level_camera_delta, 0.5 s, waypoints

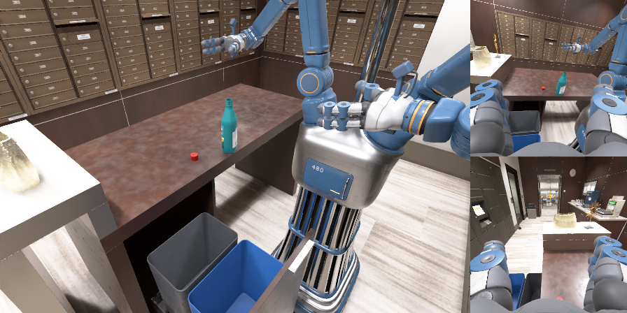R -62 196 1046, -65 7 -75, -75 6 66, 115, tips 0 -72 116, 15 70 117, -15 70 117. L 233 195 501, -66 7 75, 73 -20 65, 115, tips 0 72 116, 15 -71 117, -15 -71 117. Camera 1539, 0 56 83, 100 0 0

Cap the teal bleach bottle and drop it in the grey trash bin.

R489528496515498504481t500512500i500488500m500488500 L486522529498502501500
